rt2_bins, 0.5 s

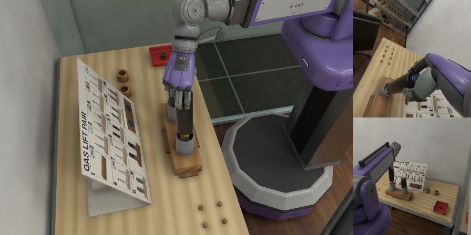R 570 220 1048, 0 0 -100, 38 93 0, 41, tips 14 15 122, 24 70 123, 5 73 123, -8 28 65, -17 31 56. Base. Camera 705 777 1709, -12 -60 -79, -98 20 -1

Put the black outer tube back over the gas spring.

0 128 128 110 128 128 128 182 128 128 128 128 128 128 128 128 128 128 129 127 128 128 128 128 128 128
